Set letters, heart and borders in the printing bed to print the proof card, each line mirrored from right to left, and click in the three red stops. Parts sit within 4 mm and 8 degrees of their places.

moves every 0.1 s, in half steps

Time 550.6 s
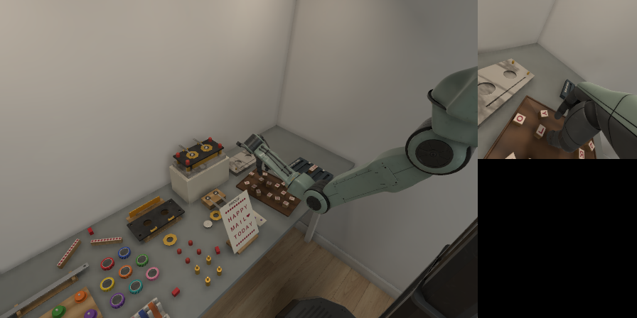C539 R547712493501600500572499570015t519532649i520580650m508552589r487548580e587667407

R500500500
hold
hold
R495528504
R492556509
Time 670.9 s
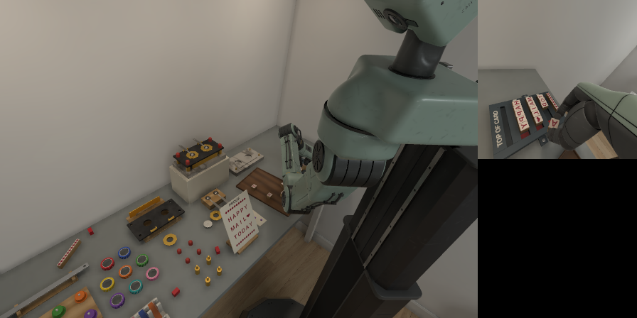C539 R601706500506597522598498481008t520537648i521575650m508554575r487552568e565667405

R552508515508554484500
R550508513510550484500
R549512510512548484500
R542522506511540488500
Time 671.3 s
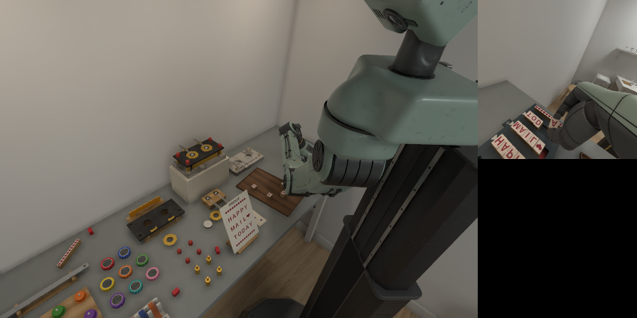C539 R613708503526594523583490445008t520537648i521575650m508554575r487552568e567658418

R532530506509532490500
R522538501508522492500
R510542500505512497500
R502536499
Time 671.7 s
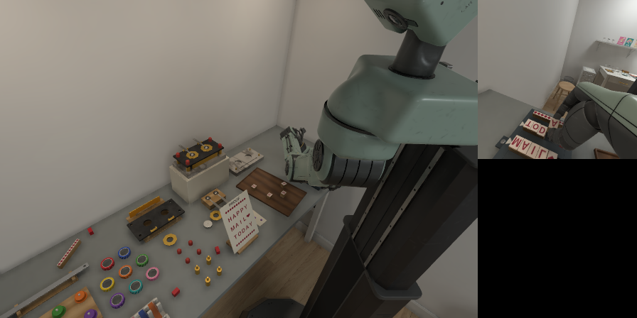C539 R619716504536591522571489430008t520537648i521575650m508554575r487552568e569650426

R500516498
hold
hold
Rt503514496
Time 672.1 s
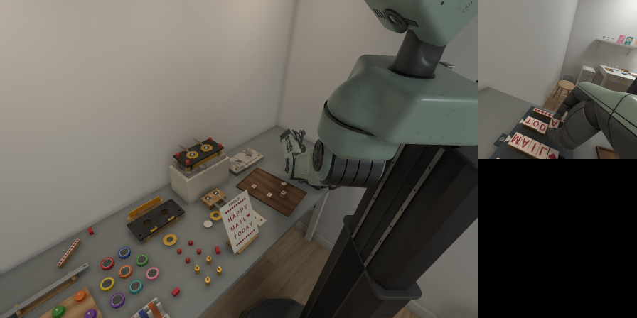C539 R619718504535591522571490430008t520537648i521575650m508554575r487552568e569649426

hold
hold
R500516502500502500500
R500530502498506500500
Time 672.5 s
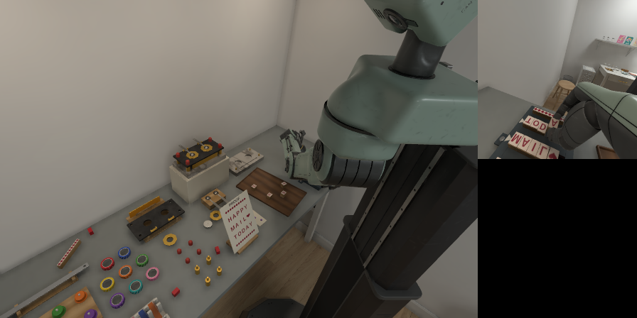C539 R619719504535591522571490430008t521537648i521575650m508554575r487552568e569648428

R500524500
R500512500
R498506500
R497500503501500502500
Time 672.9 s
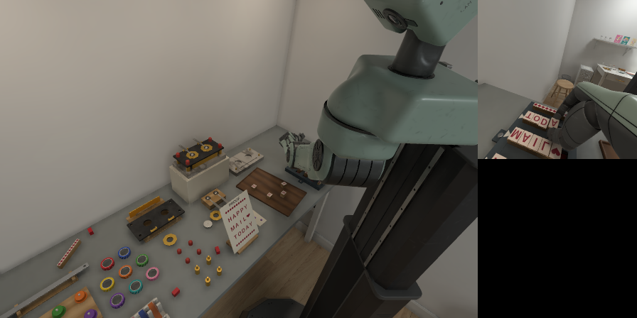C539 R619724504536591521569489429008t521537648i521575650m508554575r487552568e569641433

R498502501505500505500
R502506499508500508500
R505508497510500511500
R506508500508500510500
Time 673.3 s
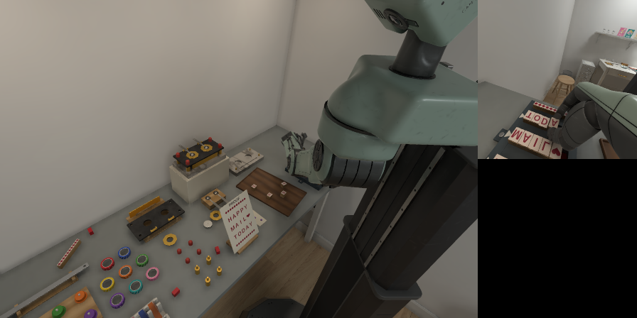C539 R619724504532591524569495428008t521538648i521575650m508554575r487552568e570648428

R504504501505500505500
hold
R500500500502500500500
hold
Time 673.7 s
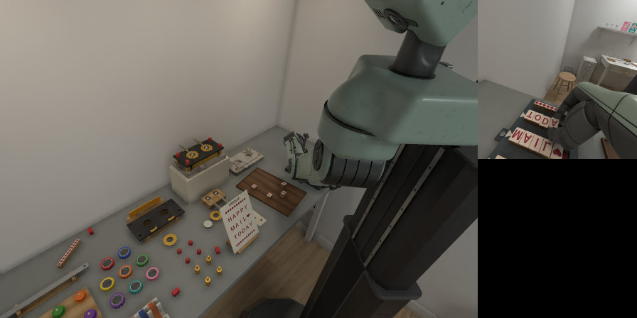C539 R619725504529592527569500428008t521538648i521575650m508554575r487552568e571650426

hold
R500500500t501511497i501488496
R500502500t500504499i500495499
Rt500499500i501500500
